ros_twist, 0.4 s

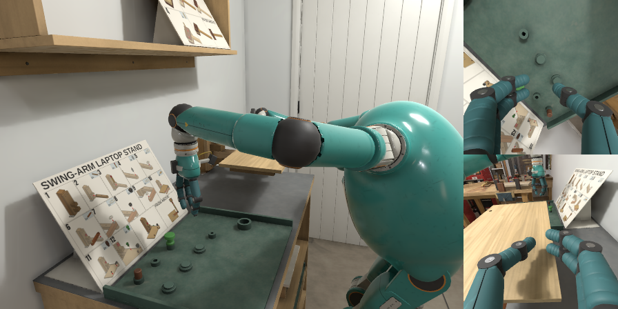R 556 -27 210, -19 95 -26, 98 19 -1, 14, tips 0 -16 145, 12 15 146, -12 15 146. L 447 496 153, 0 -1 -100, -87 49 -1, 32, tips 0 25 145, 12 -24 146, -12 -24 147. Base. Camera -31 1049 510, 51 -81 -29, -85 -52 -3

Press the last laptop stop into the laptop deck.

right_twist: {linear: {x: 0.000, y: 0.000, z: 0.000}, angular: {x: 0.00, y: 0.00, z: 0.00}}
right_gripper: {position: 0.014}
right_thumb: {thumb_x: 0.000, thumb_y: 0.000, thumb_z: 0.000}
right_index: {index_x: 0.000, index_y: 0.000, index_z: 0.000}
right_middle: {middle_x: 0.000, middle_y: 0.000, middle_z: 0.000}
left_twist: {linear: {x: 0.058, y: 0.209, z: -0.089}, angular: {x: -0.01, y: 0.02, z: 0.00}}
left_gripper: {position: 0.032}
left_thumb: {thumb_x: 0.000, thumb_y: 0.000, thumb_z: 0.000}
left_index: {index_x: 0.000, index_y: 0.000, index_z: 0.000}
left_middle: {middle_x: 0.000, middle_y: 0.000, middle_z: 0.000}
cmd_vel: {linear: {x: 0.000, y: 0.000}, angular: {z: 0.000}}
